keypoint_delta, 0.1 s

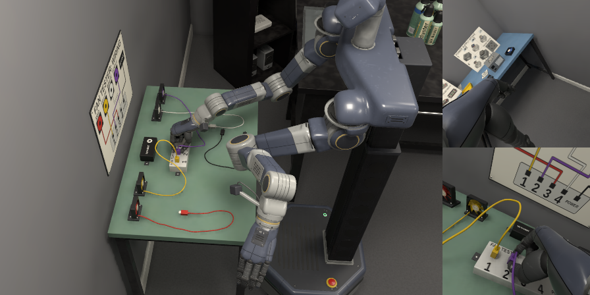R -155 1305 1147, -13 96 -24, -99 -11 12, 1, tips 16 36 124, 16 59 126, 7 45 63, -10 43 56, -22 42 51. L 81 1102 575, 0 100 1, 43 -1 90, 96, tips 15 12 123, 21 -106 124, 4 -106 125, -13 -107 122, -28 -104 102. Base. Camera 1358, 0 75 66, 100 0 0

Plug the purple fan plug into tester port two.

R499507499501501503509503502t502528487i506467484m500500500r500500500l500500500 L498500500500501500500501500 B500500500
